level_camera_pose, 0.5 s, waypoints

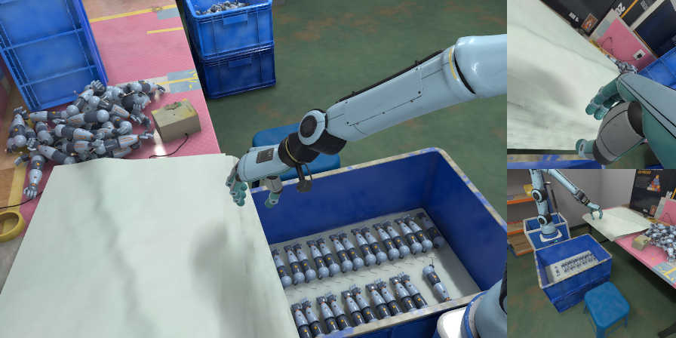R -57 789 736, -10 99 12, -98 -12 16, 46, tips 18 24 148, 25 87 149, 5 88 149, -15 88 145, -33 91 130. Camera 1654, -5 68 73, 100 8 0
R486697434490599512402488516046t500500500i500500500m500500500r500500500l500500500

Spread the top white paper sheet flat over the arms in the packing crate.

R436698418497600502408498460045
